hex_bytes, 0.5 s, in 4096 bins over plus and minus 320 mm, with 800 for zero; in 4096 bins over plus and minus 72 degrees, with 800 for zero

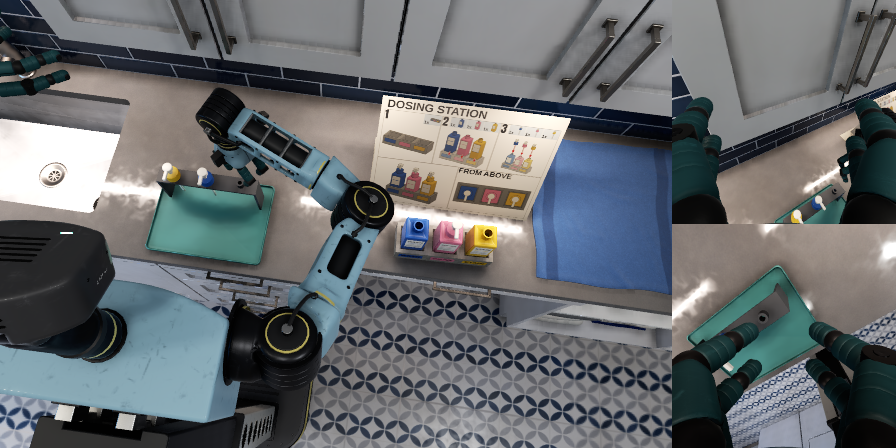R -198 961 458, 1 100 0, 73 -1 -68, 40, tips 18 -28 131, 19 28 131, -19 28 131, -19 -29 131. L -464 600 489, 59 24 77, 79 0 -61, 112, tips 19 66 131, 19 -66 131, -19 -66 131, -19 66 131. Base. Camera 1201, 0 95 32, 100 0 0

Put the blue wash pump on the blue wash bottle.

71E5D38D08017F04EDA328008008008008008008008008008008008007FE7F97FB800800800000800800800800800800800800800800800800800800800
